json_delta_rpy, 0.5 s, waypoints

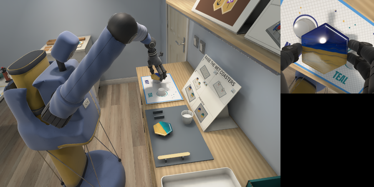R 620 229 100, 16 13 -98, 59 -81 -1, 91, tips 0 -62 177, 15 51 178, -15 52 178. Base. Camera 574 -976 746, -7 83 -55, 100 2 -8

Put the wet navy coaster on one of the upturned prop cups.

{"arm": {"position": {"x": -1.6, "y": 38.1, "z": -6.5}, "grip": 0.50, "thumb": {"thumb_x": 0.0, "thumb_y": 11.9, "thumb_z": 0.1}, "index": {"index_x": 0.0, "index_y": -10.1, "index_z": -0.3}, "middle": {"middle_x": 0.0, "middle_y": -9.1, "middle_z": -0.3}}}
